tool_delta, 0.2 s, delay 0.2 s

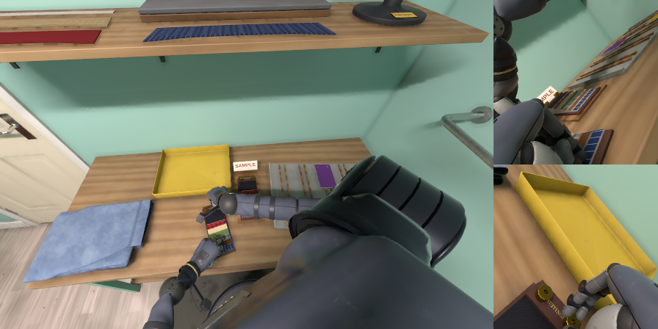R -129 749 364, -3 100 4, -55 -5 83, 9, tips 14 35 124, 24 56 125, 6 61 126, -10 42 57, -21 41 51. L -98 778 194, 29 86 41, -49 50 -71, 0, tips 21 -44 80, 17 -48 125, 6 -44 75, -10 -40 66, -22 -38 60. Base. Head -42 52. Camera 795, 0 79 62, 100 0 0

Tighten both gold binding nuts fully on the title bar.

R499501501501500512491t504528488i497487495m499482491r499501499l500501499 L499503503499500500500t500500500i500503499m500500500r500501501l500500500 B500500500
